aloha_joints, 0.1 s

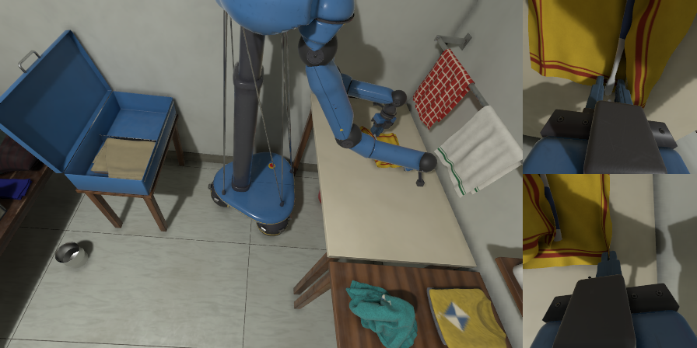R joints 12 28 62 41 -80 -122, 661 -194 326, 32 59 -74, 88 12 47, 2. L joints -24 27 70 0 -97 -53, 552 8 302, 0 0 -100, -97 -23 0, 24. Torso joints 666. Base. Camera -99 -966 1215, 6 58 -81, 99 3 10
[-0.416, 0.468, 1.226, -0.002, -1.699, -0.925, 0.26, 0.214, 0.495, 1.077, 0.719, -1.388, -2.134, 0.02, 0.666, 0.000, 0.000, 0.000]

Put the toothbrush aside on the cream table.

[-0.416, 0.468, 1.227, -0.002, -1.699, -0.925, 0.19, 0.214, 0.495, 1.078, 0.719, -1.388, -2.135, 0.00, 0.666, 0.000, 0.000, 0.000]
